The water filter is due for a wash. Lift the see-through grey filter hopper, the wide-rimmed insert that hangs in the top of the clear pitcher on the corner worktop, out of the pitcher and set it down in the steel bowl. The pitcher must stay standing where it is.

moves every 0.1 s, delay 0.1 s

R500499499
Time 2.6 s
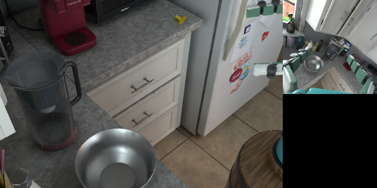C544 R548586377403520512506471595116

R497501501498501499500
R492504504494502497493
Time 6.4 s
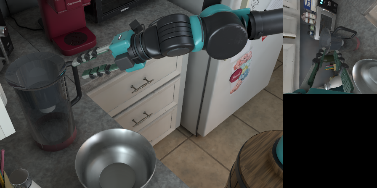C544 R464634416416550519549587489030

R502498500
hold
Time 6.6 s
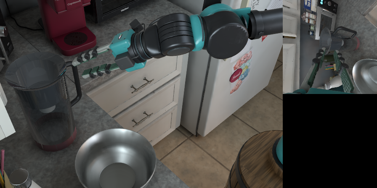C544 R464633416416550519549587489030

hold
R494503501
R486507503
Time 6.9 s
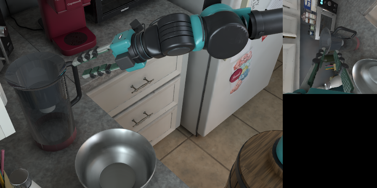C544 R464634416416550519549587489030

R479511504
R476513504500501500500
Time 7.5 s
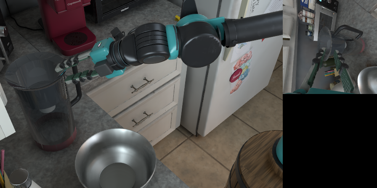C544 R451641418416550520549587488030

R497501501
hold
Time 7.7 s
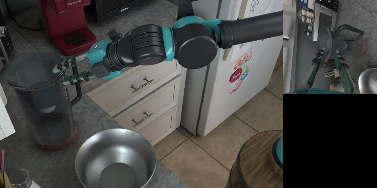C544 R449642419416550520549587488030

hold
R501498500500500500470
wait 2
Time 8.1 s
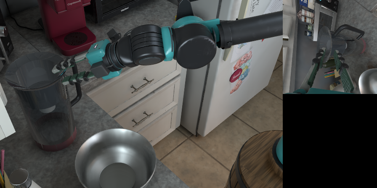C544 R449642419416550520549587488030

hold
hold
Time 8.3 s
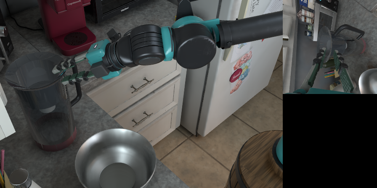C544 R449642419416550520549587488022

hold
hold
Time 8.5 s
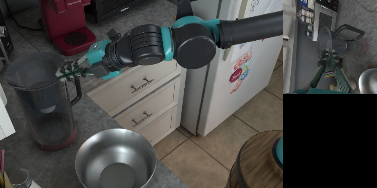C544 R449642419416550520549587489003

hold
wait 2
R502492500
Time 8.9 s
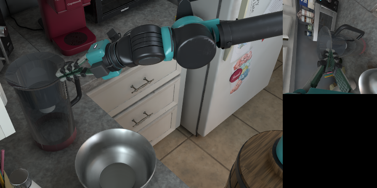C544 R449642419416550520549587489002

R502485500
R502478500
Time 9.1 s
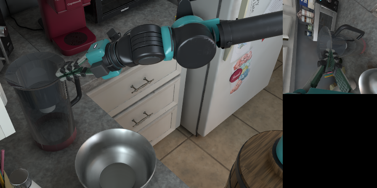C544 R449641419416550520549586488002

R501472501
R501464500
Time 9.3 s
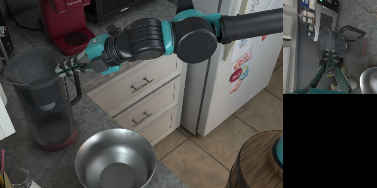C544 R449637419416551520549586488002

R502458500
R502454500
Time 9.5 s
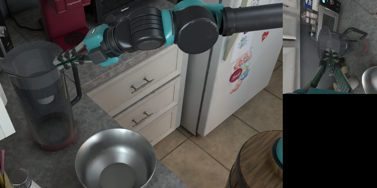C544 R449630419416551520550586488002

R502454500
R505456498
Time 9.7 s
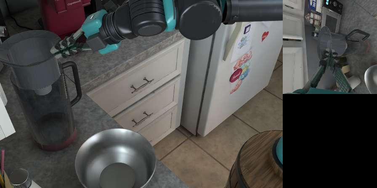C544 R449620419416551520550586488002

R508460495
R510469493
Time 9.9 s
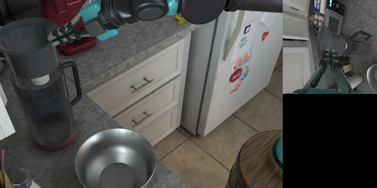C544 R450611418416551520550586488002

R510480493
R507490496
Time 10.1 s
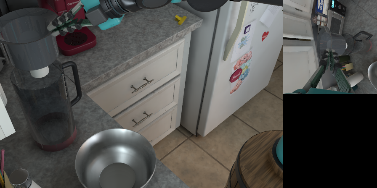C544 R452604417416551520550586488002

hold
hold
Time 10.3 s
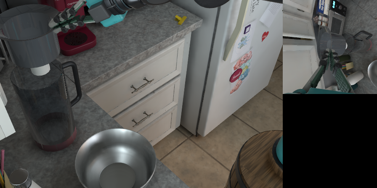C544 R453602416416551520549586488002

R510498494
R520498487
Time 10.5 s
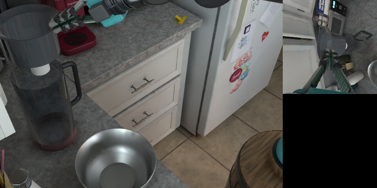C544 R453602416416550520549586488002

R531498480501498501500
R538500475500497501500
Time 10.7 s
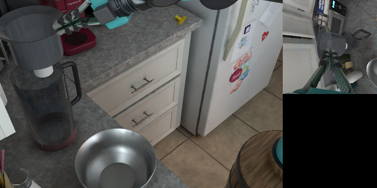C544 R457602413416550520549586488002

R544504471500496500500
R545509471500495500500
